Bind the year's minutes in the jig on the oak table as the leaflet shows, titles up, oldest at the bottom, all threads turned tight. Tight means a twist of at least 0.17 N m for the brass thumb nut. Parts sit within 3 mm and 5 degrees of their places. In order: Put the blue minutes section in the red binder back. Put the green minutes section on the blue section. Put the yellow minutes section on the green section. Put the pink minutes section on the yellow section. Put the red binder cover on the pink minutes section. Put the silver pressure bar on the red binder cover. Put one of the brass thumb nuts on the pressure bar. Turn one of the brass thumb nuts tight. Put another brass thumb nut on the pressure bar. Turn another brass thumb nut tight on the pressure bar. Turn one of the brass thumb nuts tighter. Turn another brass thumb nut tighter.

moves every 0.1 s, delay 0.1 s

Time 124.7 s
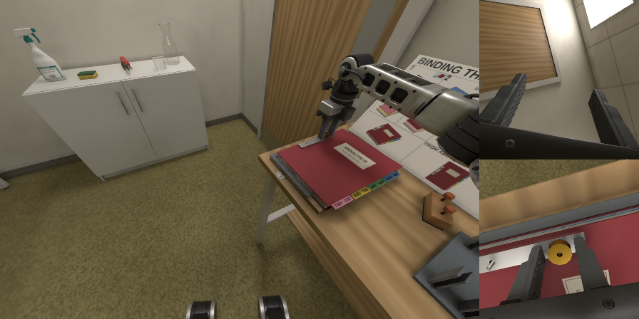C545 R574589369500600500580500561034e592537299 L400503304539438568479422441070e377527195

R500500500500440500500
R499500500500439500500
R500500500500439500500
R500500500500440500500
R500500500500440500500
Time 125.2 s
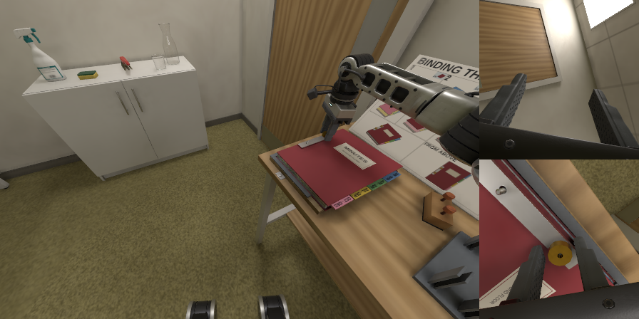C545 R574589369500600500481500598034e592537299 L400503304539438568479422441070e377527195

R500500500499440500500
R500500500499440500500
R500500500500440501500
R500500500500440501500
R500500500500444500500
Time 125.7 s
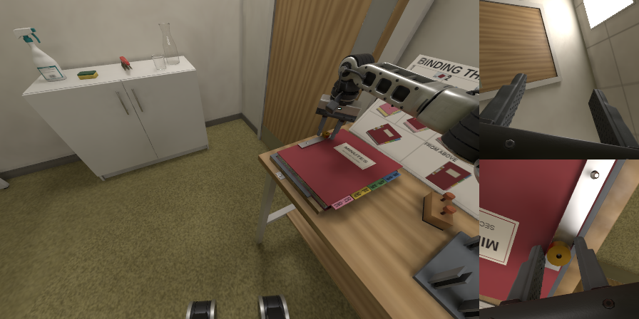C545 R574589369499600500404499527034e592536299 L400503304539438568479422441070e377527195

R500500500500464500500
R500500500500487500466
R500500500500498500500
hold
hold
hold
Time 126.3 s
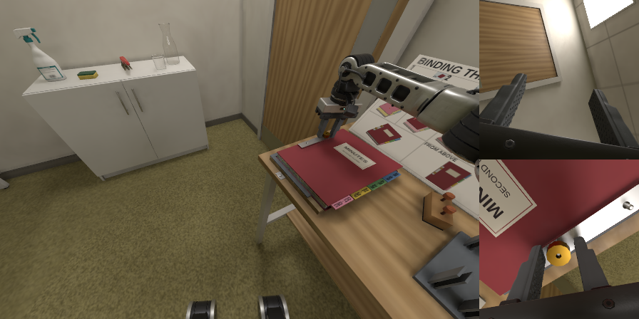C545 R574589369500600500400500495034e592536299 L400503304539438568479422441070e377527195

hold
hold
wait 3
R499500500500525500500
R499500500500549500500
R499500500500559500500
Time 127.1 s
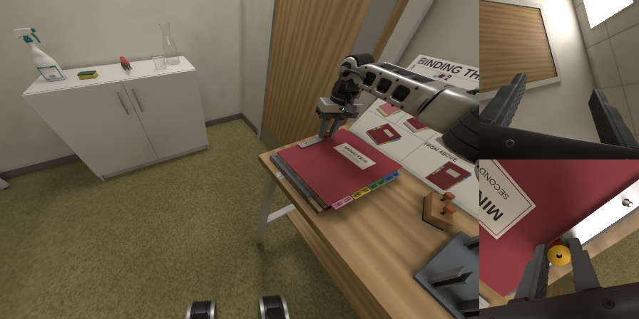C545 R574589369500600500402500519024e592536299 L400503304539438568479422441070e377527195

R500500500500560500500
R500500500500560500500
R500500500500560500500
R500500500500561500500
R500500500500561500500
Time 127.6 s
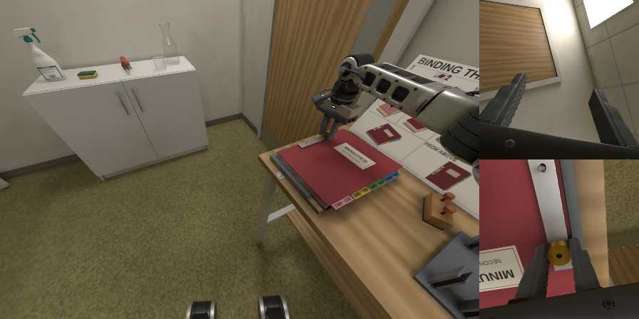C545 R574589369500600500473500596024e592537299 L400503304539438568479422441070e377527195

R500500500500560500500
R500500500500560500500
R500500499500560500500
R500500499500560500500
R500500499499560500500
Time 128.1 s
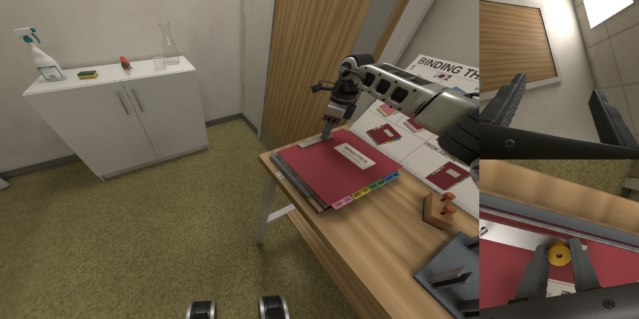C545 R574589369500600500574500567024e592537299 L400503304539438568479422441070e377527195

R500500499499560500500
R500500499500560500500
R499500499500561500500
R499499499499561500500
R499499499499560500500
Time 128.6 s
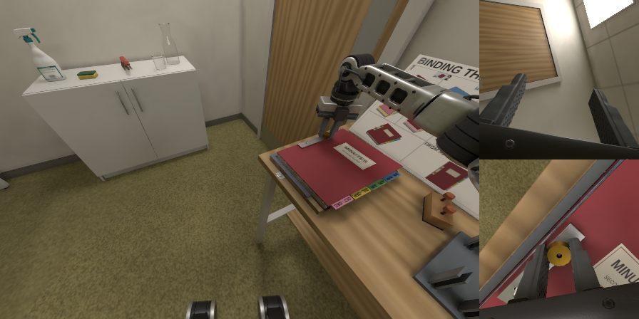C545 R574589369500600501593500463024e592538299 L400503304539438568479422441070e377527195

R499499499500560500500
R499499499500560500500
R499499499500560500500
R499499499500560500500
R499499499500560500500
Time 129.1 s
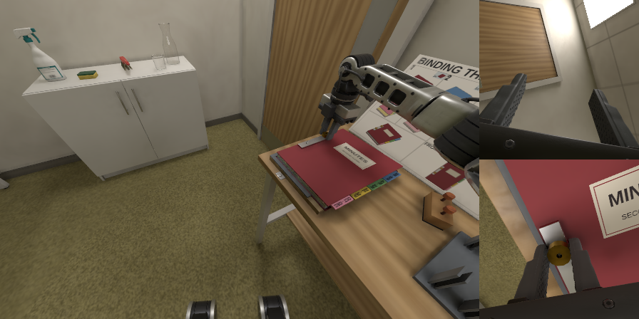C545 R574589369500600500509500400024e592540299 L400503304539438568479422441070e377527195

R499499500500560500500
R499499500500560500500
R499499500500556500500
R499499500500536500500
R499499500500513500510
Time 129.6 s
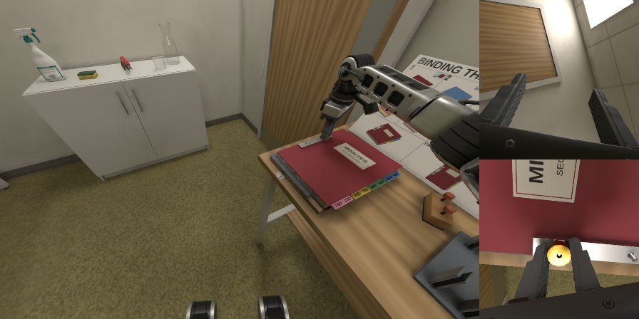C545 R574589369500600500418500442024e591541299 L400503304539438568479422441070e377527195

R499499500500502500509
R500500500
hold
R500501500500496500500
R500500500500475500500
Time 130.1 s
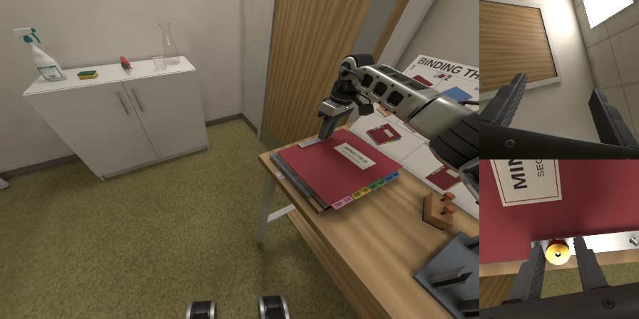C545 R574589369500600500416500446033e591541299 L400503304539438568479422441070e377527195

R500500500500453500500
R501500500500442500500
R500500500500440500500
R500500500500440500500
R500500500500440500500
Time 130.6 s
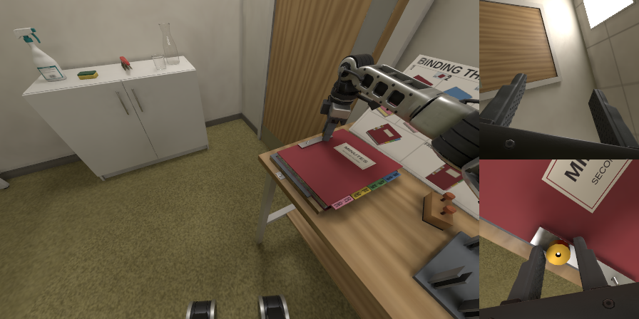C545 R573589369500600500490500401033e591539299 L400503304539438568479422441070e377527195

R501500500500440500500
R500500500500440500500
R500500500500440500500
R500500500500440500500
R500499500500440500500
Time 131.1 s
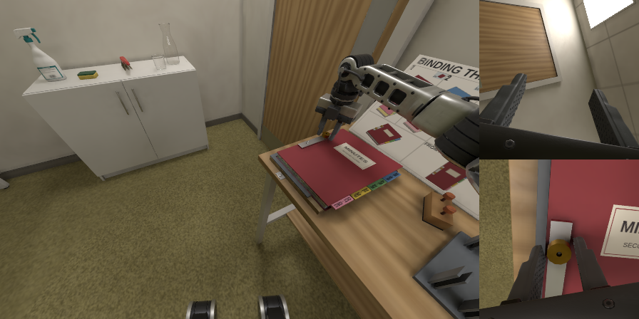C545 R574589369500600500584500446033e592538299 L400503304539438568479422441070e377527195

R500500500500440500500
R500500500499440500500
R500500500499440500500
R499500500500439501500
R500500500500440501500
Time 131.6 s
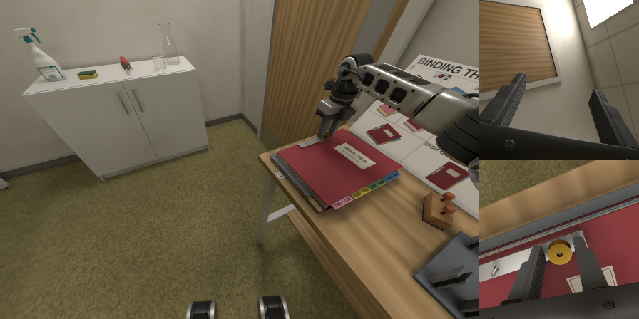C545 R574589369500600500586500551033e592537299 L400503304539438568479422441070e377527195

R501500500500440500500
R500500500500440500500
R500500500500440500500
R500500500500440500500
R500500500500440500500
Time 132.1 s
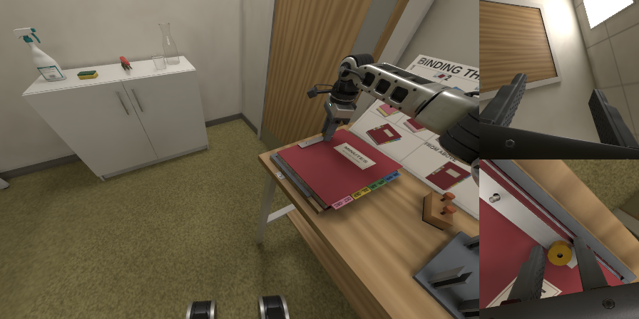C545 R574589369500600500492500600033e592536299 L400503304539438568479422441070e377527195

R500500500500440501500
R500500500500440501500
R500500500500440500500
R500500500500439500500
R500500500500443500500
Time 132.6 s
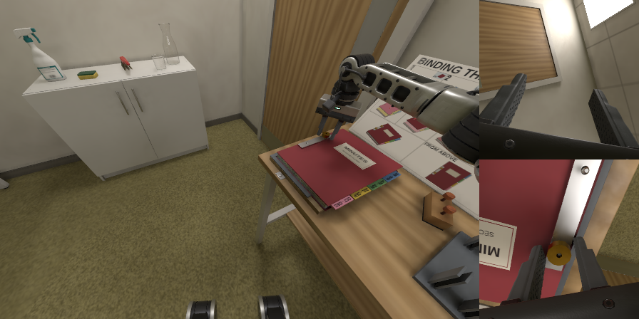C545 R574589369500600500407500538033e592536299 L400503304539438568479422441070e377527195

R500500500500464500500
R500500500500487500467
hold
hold
hold
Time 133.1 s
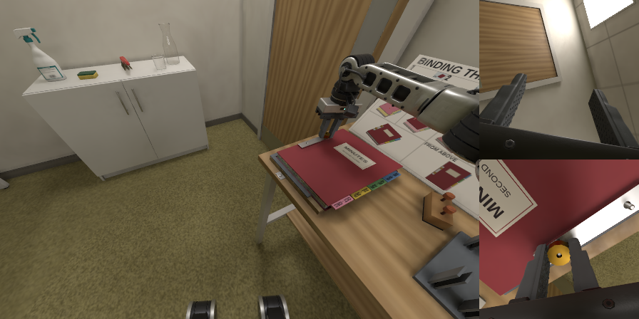C545 R574589369500600500400500495022e592536299 L400503304539438568479422441070e377527195

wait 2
R499500500500525500500
R499500500500549500500
R499500500500559500500
R500500500500560500500
R500500500500560500500
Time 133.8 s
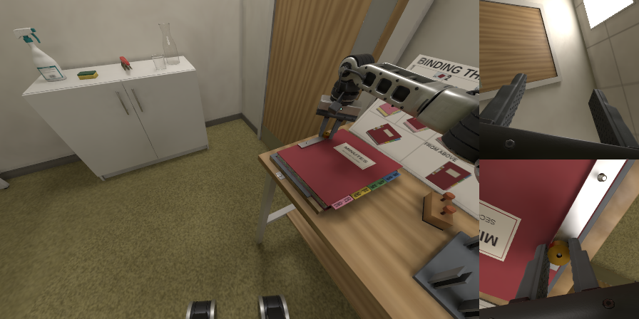C545 R574589369500600500419500559022e592536299 L400503304539438568479422441070e377527195

R500500500500560500500
R500500500500560500500
R500500500500560500500
R500500500499560500500
R500500500499561500500
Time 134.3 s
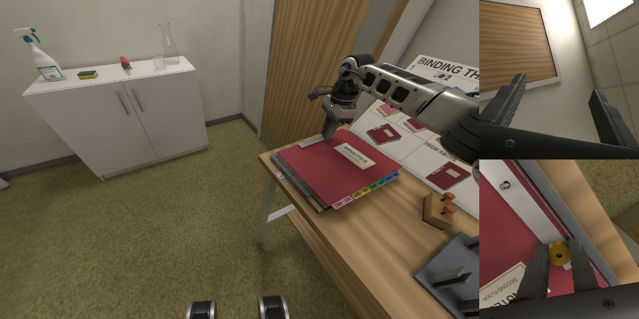C545 R574589369500600500517500599022e592537299 L400503304539438568479422441070e377527195

R500500499500561500500
R500500499500560500500
R500500499500560500500
R500500499500560500500
R499500499499560500500
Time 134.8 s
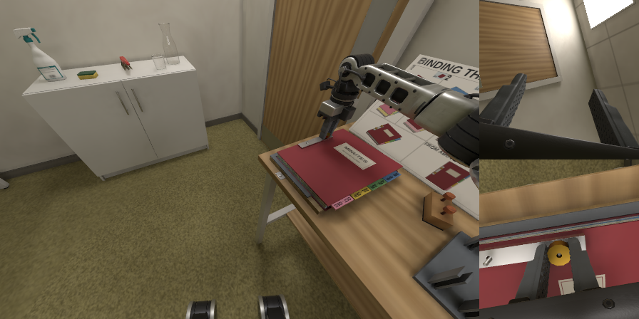C545 R574589369500600500596500529022e592538299 L400503304539438568479422441070e377527195

R499500499499560500500
R499500499500560500500
R499500499500560500500
R499500499500561500500
R499500499500561500500
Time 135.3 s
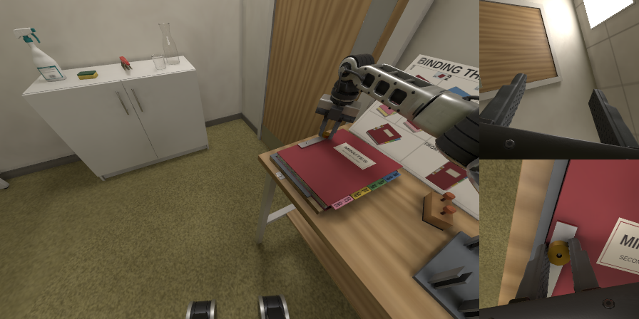C545 R574589369500600500569500427022e592539299 L400503304539438568479422441070e377527195

R499500499500560500500
R499500499500560500500
R499500499500560500500
R499500500500560500500
R499500500500560500500
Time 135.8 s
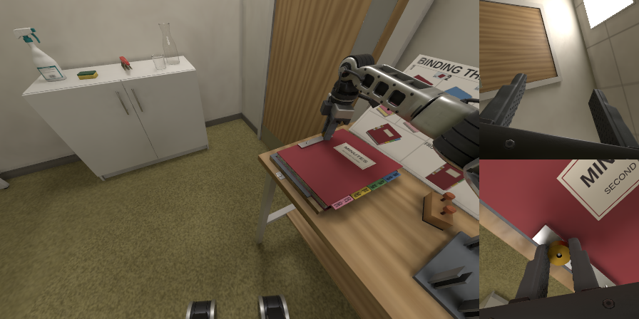C545 R574589369500600500465500406022e591540299 L400503304539438568479422441070e377527195

R499500500500556500500
R499499500500535500500
R499499500500513500511
hold
R500500500500496500500
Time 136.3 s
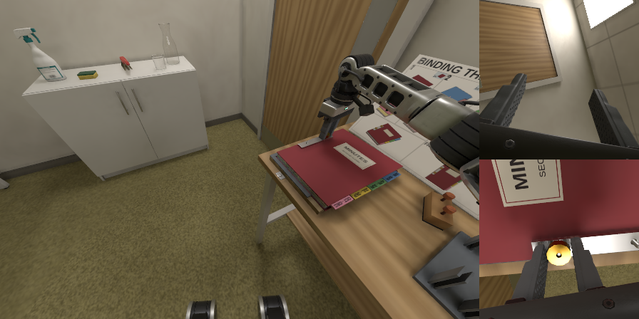C545 R574589369500600500416500446033e591541299 L400503304539438568479422441070e377527195

R501501500500476500500
R501500500500454500500
R500499500500443500500
R500500500500441500500
R500500500500441500500
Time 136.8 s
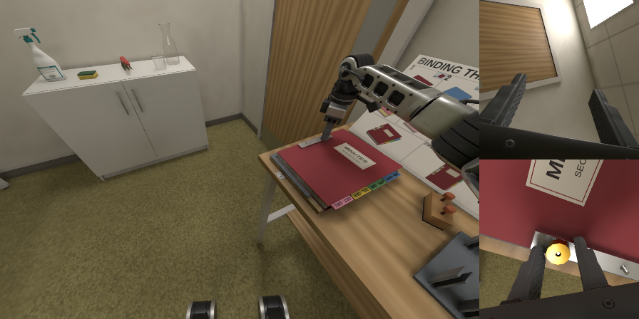C545 R573589369500600500467500406033e591540299 L400503304539438568479422441070e377527195

R500500500500441500500
R500500500500441500500
R501500500500441500500
R501500500500441500500
R500500500500441500500
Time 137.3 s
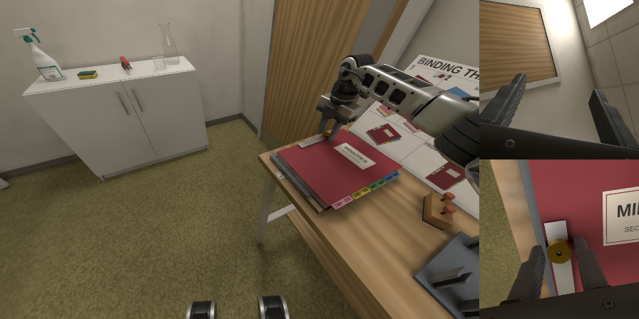C545 R574589369500600500568500427033e592538299 L400503304539438568479422441070e377527195

R499500500500440500500
R500500500500440500500
R500500500500441500500
R500500500500441500500
R500500500500441500500
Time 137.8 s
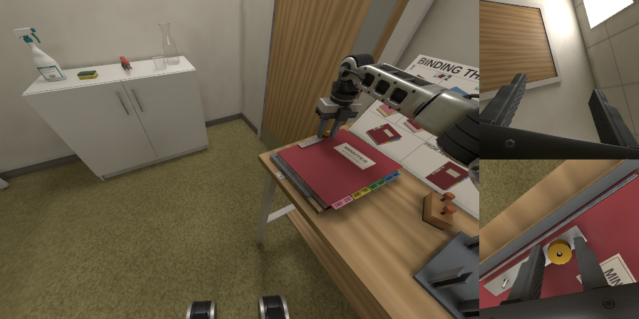C545 R574589369500600500596500527033e592537299 L400503304539438568479422441070e377527195

R500500500500441500500
R500500500500441500500
R500500500499441500500
R500500500499441500500
R499500500500444501500
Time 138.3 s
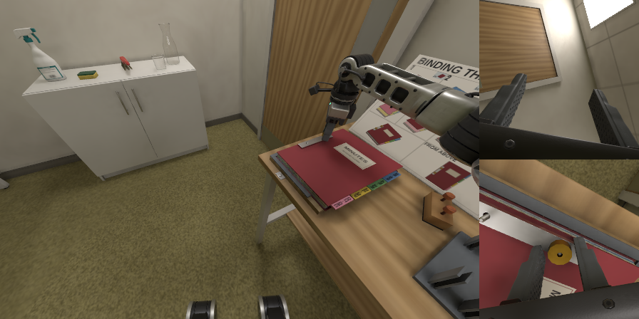C545 R574589369500600500521500598033e592537299 L400503304539438568479422441070e377527195

R500500500500465501500
R500500500500487500467
hold
hold
R500500500
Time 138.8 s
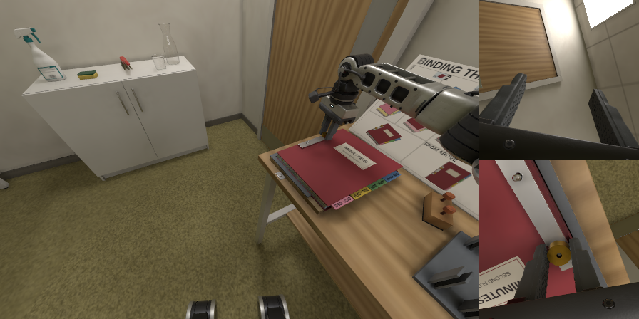C545 R574589369500600500478500598024e592536299 L400503304539438568479422441070e377527195

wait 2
R500500500500524500500
R500500500500548500500
R500500500500559500500
R500500500500559500500
R500500500500559500500
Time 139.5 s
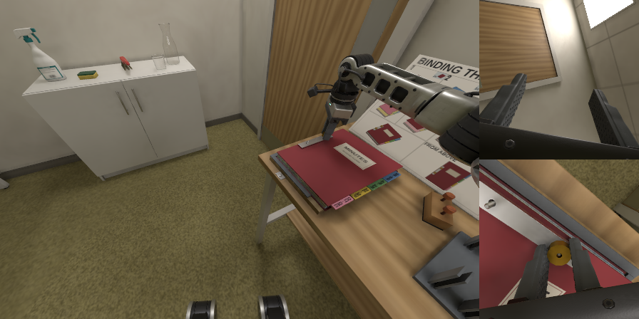C545 R574589369500600500544500590024e592537299 L400503304539438568479422441070e377527195

R500500499500559500500
R500500499500560500500
R500500499500560500500
R500500499500559500500
R499500499500559500500
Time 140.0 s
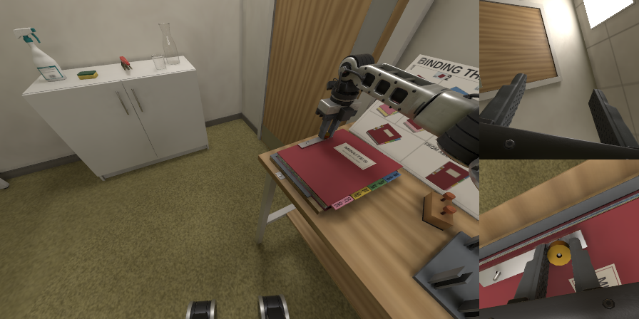C545 R574589369500600500600500503024e592538299 L400503304539438568479422441070e377527195

R499500499499560500500
R499500499499560500500
R499500499500559500500
R500500500500559500500
R500500500500560500500
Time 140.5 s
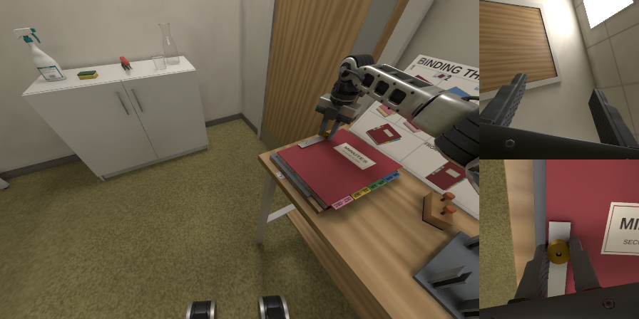C545 R574589369500600500549500413023e592539299 L400503304539438568479422441070e377527195

R500500500500560499500
R500500500500560499500
R500500500500560500500
R500500499500560500500
R500499499500556500500
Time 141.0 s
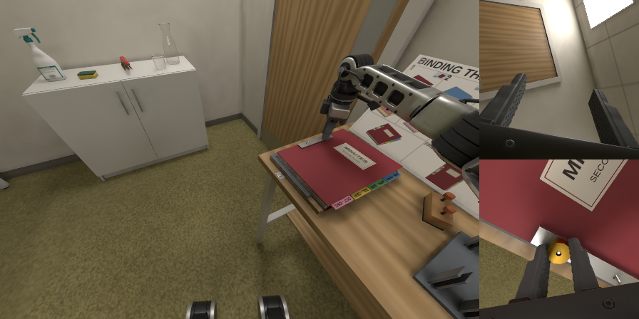C545 R574589369500600500446500416022e591540299 L400503304539438568479422441070e377527195

R500499499500536500500
R500499499500515500500
hold
hold
R500499499499501500513
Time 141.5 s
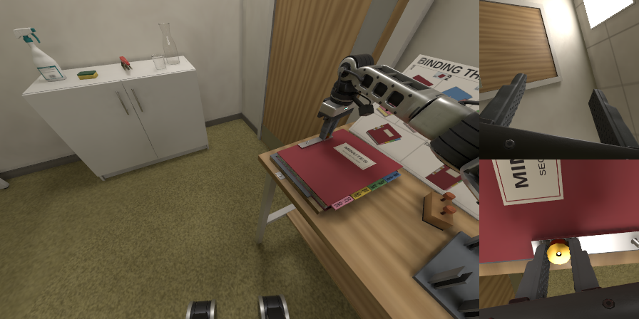C545 R574589369500600500416500446023e591541299 L400503304539438568479422441070e377527195

hold
hold
hold
R499498500
R499487500
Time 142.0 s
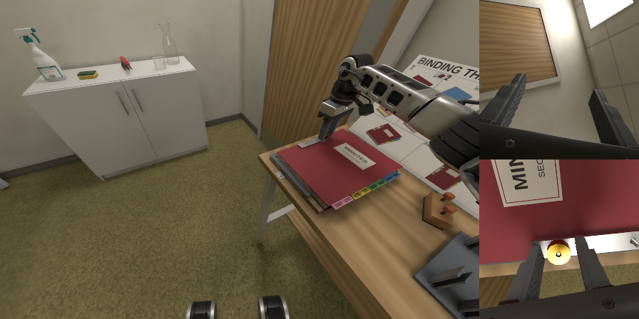C545 R574589369500600499416500446036e591540299 L400503304539438568479422441070e377527195

R500475500
R504468498501499501500
R510470493501496501500
R524480483502488500500
R538492473503480500503
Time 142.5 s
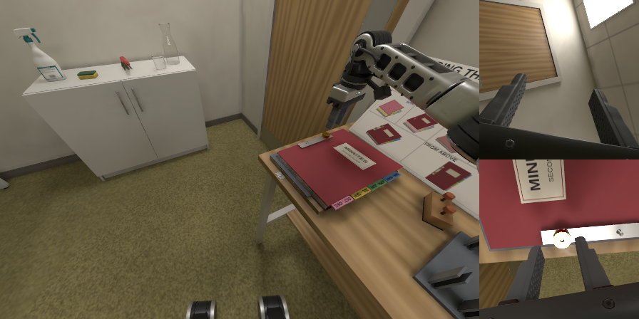C545 R578575366500600502420501440036e597535296 L400503304539438568479422441070e377527195

R547500466504476501500
R549502463504475501500
R549502461504475501500
R548502459504475501500
R546500456502476499500
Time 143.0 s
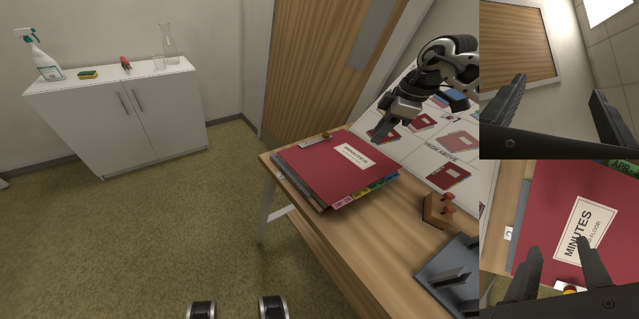C545 R604576346496600509455506411039e619536271 L400503304539438568479422441070e377527195

R544498453500478498500
R541496452499479498500
R540495450499479498500
R540495449499479498500
R540496449499479498500
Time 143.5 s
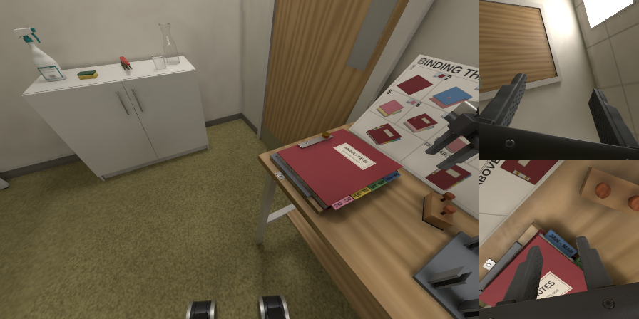C545 R626574320497600508493508401039e628528244 L400503304539438568479422441070e377527195

R540498450499480498500
R540499450499481499500
R540500450499481499500e495487460
R540501449499482499500e494491465
R540501450499482499500
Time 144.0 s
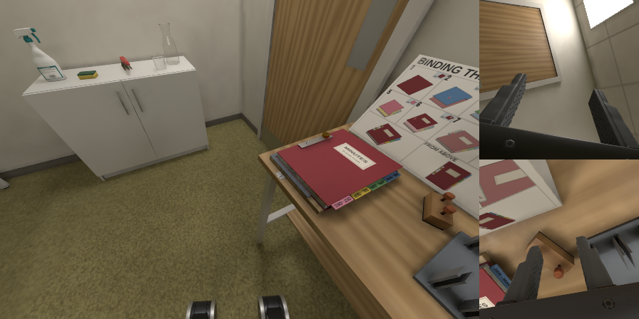C545 R648573293497600506528506404039e627520221 L400503304539438568479422441070e377527195

R540501449499482499500
R539503449499482499500
R539504449499482499500
R539505449498482498500e495501485
R538506448498482498500e496503488
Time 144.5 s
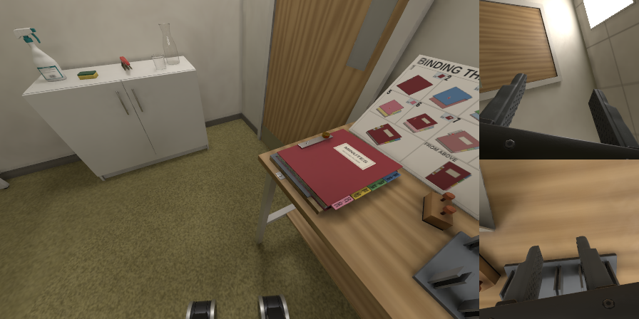C545 R669575265497600503558504419039e623518209 L400503304539438568479422441070e377527195

R537508448499483499500e497505491
R536508450499483498500
R532507456499485498500
R526505464498488499500
R519504474499491499500
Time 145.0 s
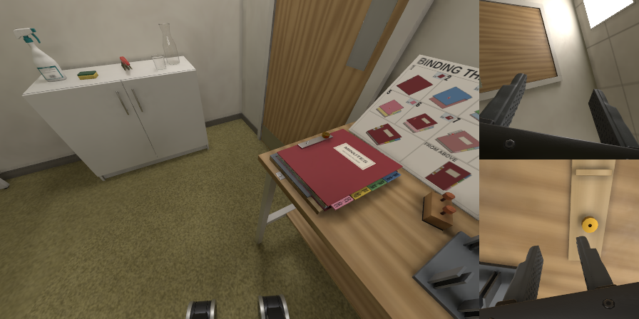C545 R687579241499600501578501437039e623520208 L400503304539438568479422441070e377527196

R513503483499493499500
R508502489499496499500
R505501494
R503500497500499500500
hold
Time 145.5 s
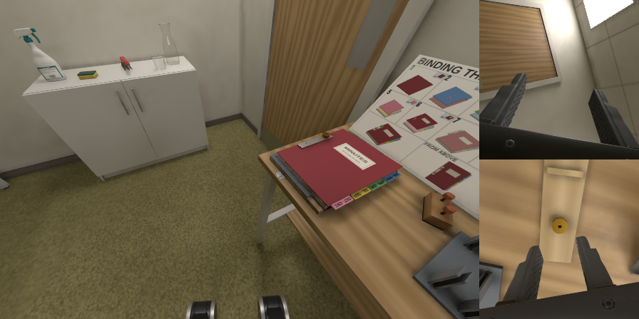C545 R691580235500600500582500443039e624521209 L400503304539438568479422441070e377527195

hold
hold
R500512501
R500523501
R500528501
R500527500
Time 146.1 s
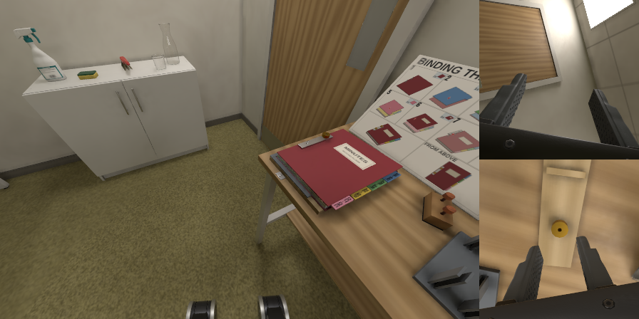C545 R691586235499600500582500443039e624524210 L400503304539438568479422441070e377527195

R500524499e500513500
R500521500500500499497e501510500
R500517500e501507500
R500513500
R500510500
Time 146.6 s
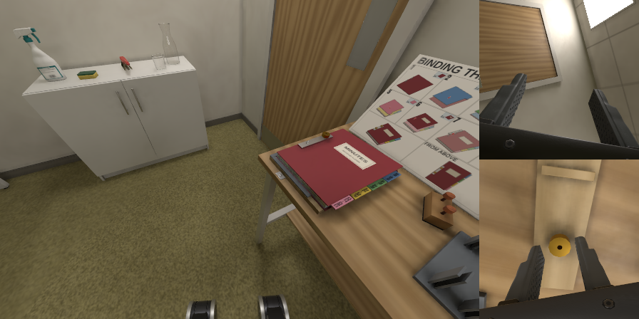C545 R691598235500600500582500443036e625529211 L400503304539438568479422441070e377527195

R500507500
R500503500
hold
hold
R500500500500500500464
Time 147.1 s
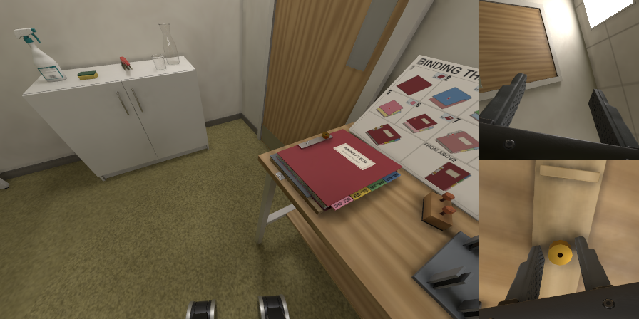C545 R691600235500600500582500443036e625530211 L400503304539438568479422441070e377527195

hold
hold
hold
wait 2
R500487500
R500474500
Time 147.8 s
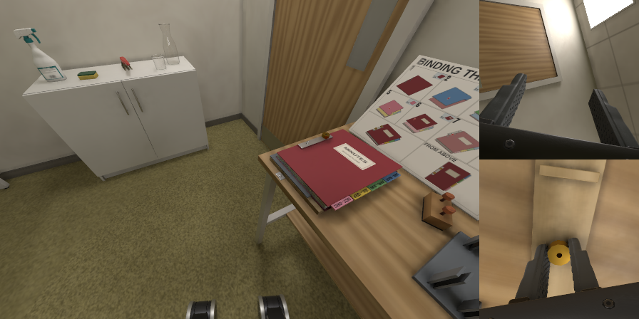C545 R691599235500600500582500443022e624529211 L400503304539438568479422441070e377527195

R499467499
R499466501500499500500
R496468507501495501500
R490472516502489501500
R481480531503479501500e497496494
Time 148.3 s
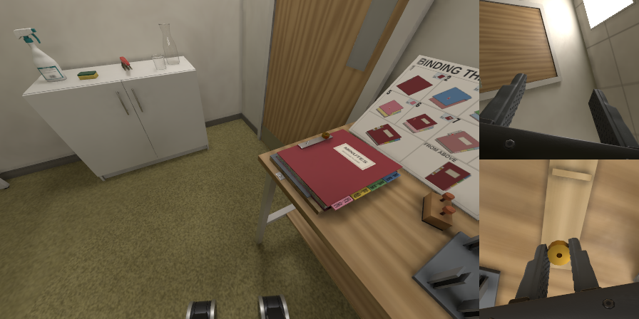C545 R689582238500600501587501450022e623522208 L400503304539438568479422441070e377527196

R473486543504469501500
R469490551505463501500
R467491553505461502500
R465492554505461502500
R464491552505461501500e505507512
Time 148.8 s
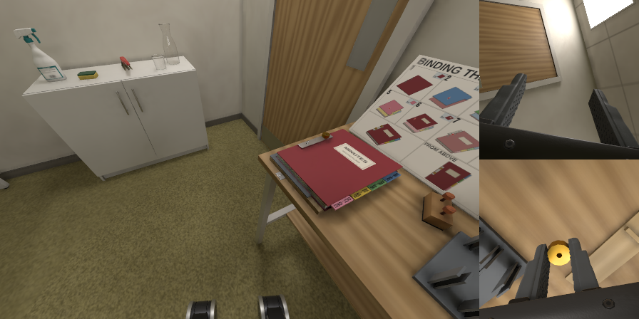C545 R673575264495600508599504514022e624521209 L400503304539438568479422441070e377527195

R463490551506462501500
R462490550506463501500
R459490548506464500500
R458490547506464499500
R458489546506464499500
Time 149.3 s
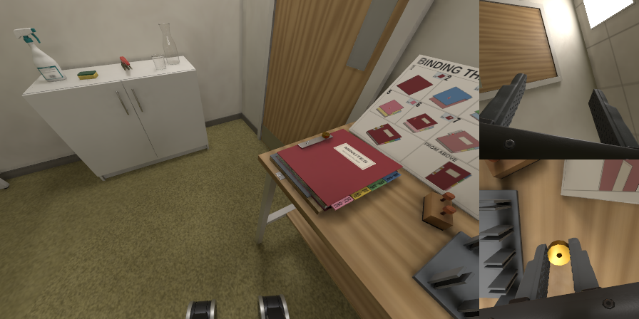C545 R651570291489599512567498574022e627524219 L400503304539438568479422441070e377527195

R457490546506464500500
R456491545506464500500
R456494544506464499500
R455497543505464499500
R453501542504464499500
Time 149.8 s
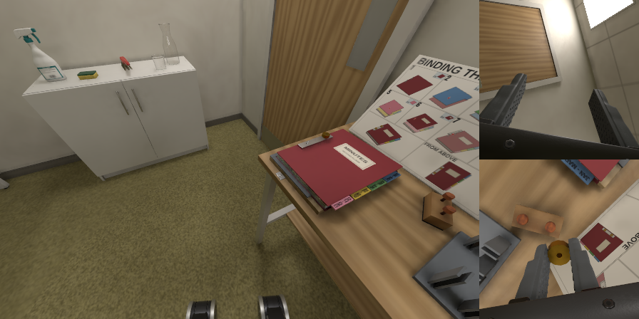C545 R628566314482598512506489599022e629527238 L400503304539438568479422441070e377527195

R452504540504465498500
R452505539505465498500
R452506538504465498500
R452507538504465498500e485506548
R451506537504464498500e481502548
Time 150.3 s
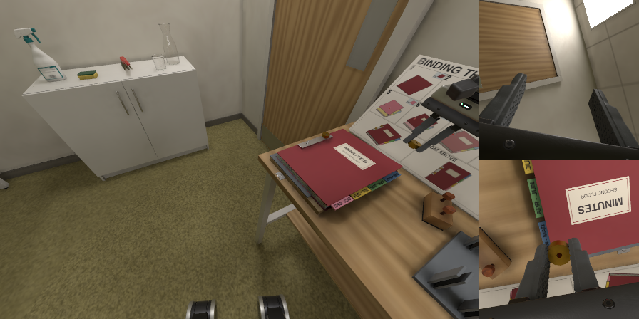C545 R602569335479598506443483581022e624532263 L400503304539438568479422441070e377527195

R450505536504463497500e476504547
R449505533503463494500e471503548
R448505531503462492500
R448504531503461491500
R449505530503462492500
